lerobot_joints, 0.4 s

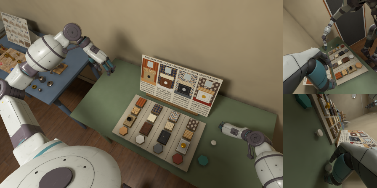R joints 73 66 -80 91 120 -32 -110, 715 -358 26, 57 4 -82, -6 100 1, 29, tips 22 24 153, 22 92 155, 9 54 93. L joints 100 76 -67 105 123 -85 -54, 563 378 408, 0 0 -100, -6 100 0, 46, tips 21 -24 153, 33 -91 155, 9 -91 154. Torso joints 520. Base. Camera 160 -197 1143, 41 35 -84, 49 -86 -13
{"right_j1.pos": 72.5, "right_j2.pos": 66.0, "right_j3.pos": -79.8, "right_j4.pos": 91.3, "right_j5.pos": 120.4, "right_j6.pos": -31.6, "right_j7.pos": -110.0, "right_grip.pos": 24, "right_thumb_x.pos": 21.6, "right_thumb_y.pos": 24.0, "right_thumb_z.pos": 153.5, "right_index_x.pos": 21.7, "right_index_y.pos": 92.2, "right_index_z.pos": 154.8, "right_middle_x.pos": 8.7, "right_middle_y.pos": 54.0, "right_middle_z.pos": 92.7, "left_j1.pos": 99.8, "left_j2.pos": 76.1, "left_j3.pos": -66.8, "left_j4.pos": 105.0, "left_j5.pos": 123.3, "left_j6.pos": -84.7, "left_j7.pos": -54.5, "left_grip.pos": 39, "left_thumb_x.pos": 20.9, "left_thumb_y.pos": -24.4, "left_thumb_z.pos": 153.2, "left_index_x.pos": 33.2, "left_index_y.pos": -91.2, "left_index_z.pos": 154.8, "left_middle_x.pos": 9.2, "left_middle_y.pos": -91.1, "left_middle_z.pos": 154.0, "t1.pos": 519.8, "forward.pos": 0.0, "left.pos": 0.0, "turn_left.pos": 0.0}

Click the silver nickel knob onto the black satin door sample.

{"right_j1.pos": 72.3, "right_j2.pos": 65.6, "right_j3.pos": -79.7, "right_j4.pos": 90.9, "right_j5.pos": 120.4, "right_j6.pos": -31.5, "right_j7.pos": -110.2, "right_grip.pos": 25, "right_thumb_x.pos": 21.7, "right_thumb_y.pos": 23.3, "right_thumb_z.pos": 153.6, "right_index_x.pos": 21.6, "right_index_y.pos": 92.4, "right_index_z.pos": 154.8, "right_middle_x.pos": 8.7, "right_middle_y.pos": 54.5, "right_middle_z.pos": 92.7, "left_j1.pos": 99.8, "left_j2.pos": 76.2, "left_j3.pos": -66.8, "left_j4.pos": 105.0, "left_j5.pos": 123.3, "left_j6.pos": -84.7, "left_j7.pos": -54.5, "left_grip.pos": 39, "left_thumb_x.pos": 21.1, "left_thumb_y.pos": -23.9, "left_thumb_z.pos": 153.1, "left_index_x.pos": 33.2, "left_index_y.pos": -91.8, "left_index_z.pos": 154.8, "left_middle_x.pos": 8.7, "left_middle_y.pos": -91.0, "left_middle_z.pos": 154.0, "t1.pos": 519.8, "forward.pos": -0.2, "left.pos": 0.0, "turn_left.pos": 0.0}
